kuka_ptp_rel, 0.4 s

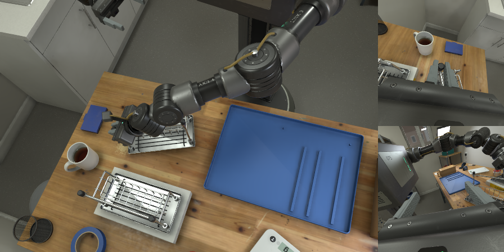R joints 2 56 29 127 -64 52 -111, 344 -293 306, 4 100 -7, 100 -4 -3, 110. L joints 94 -4 -107 51 -28 24 -92, 690 -163 197, 19 -74 -65, -97 -24 0, 14. Torso joints 808. Camera 844 344 1028, -29 -32 -90, -50 86 -15

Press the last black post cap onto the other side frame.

R: PTP_REL {A1 -0.01, A2 0.06, A3 -0.15, A4 -0.22, A5 -0.06, A6 0.05, A7 -0.26}
L: PTP_REL {A1 -0.07, A2 -0.21, A3 -0.09, A4 -0.42, A5 0.01, A6 0.20, A7 -0.05}
L: GRIP(0.0)
